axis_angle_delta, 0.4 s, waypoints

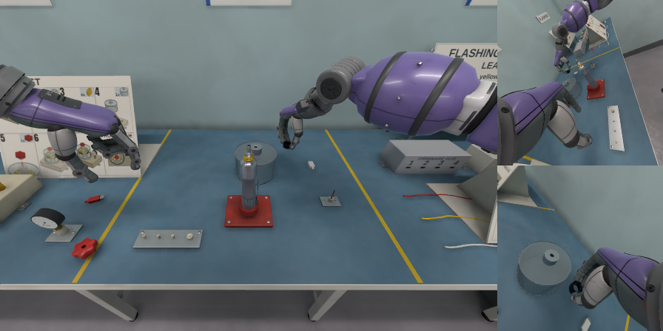R 672 -115 116, 1 0 -100, 90 44 0, 19, tips 15 27 124, 23 63 125, 6 59 126, -10 41 58. L 450 235 203, 0 1 -100, -49 87 0, 32, tips 15 -14 124, 15 -79 126, 6 -44 74, -10 -40 65. Base. Head 0 40. Camera 202 0 420, 77 0 -64, 0 -100 0

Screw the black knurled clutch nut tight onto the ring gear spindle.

right position: -6.0 4.1 6.4; rotation: 0.00 0.03 1.00 15.0; gripper: 0.4; thumb: 0.0 1.1 -0.2; index: -0.1 -0.5 -0.1; middle: 0.0 -0.6 -0.2; ring: 0.0 0.1 -0.2
left position: 0.0 0.0 0.0; gripper: 3.2; thumb: 0.0 0.0 0.0; index: 0.0 0.0 0.0; middle: 0.0 0.0 0.0; ring: 0.0 0.0 0.0
head: -0.1 0.0
